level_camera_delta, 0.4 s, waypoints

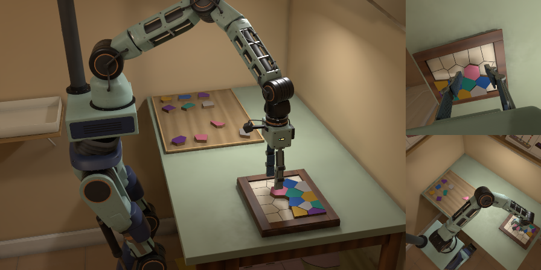R 191 825 1287, 0 100 -1, -20 0 98, 65. Base. Camera 907, -1 47 89, 100 3 0

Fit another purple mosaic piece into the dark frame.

R463482558501439500499 B500500500
